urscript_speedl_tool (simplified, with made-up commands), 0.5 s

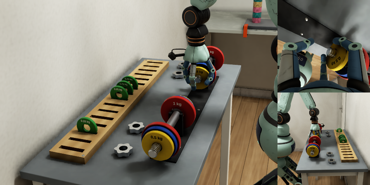R 180 561 1267, 1 100 -1, 37 0 93, 59, tips 0 -38 146, 33 18 146, -33 18 147. Base. Camera 635, -3 42 91, 100 6 0

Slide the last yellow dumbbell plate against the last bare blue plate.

speedl(in_tool([-0.001, 0.047, 0.000, 0.00, 0.00, 0.00]), a=5)
rq_move(147)
set_thumb([0.000, 0.000, 0.000])
set_index([0.002, 0.002, 0.000])
set_middle([0.000, 0.000, 0.000])
set_base([0.000, 0.001, 0.000])
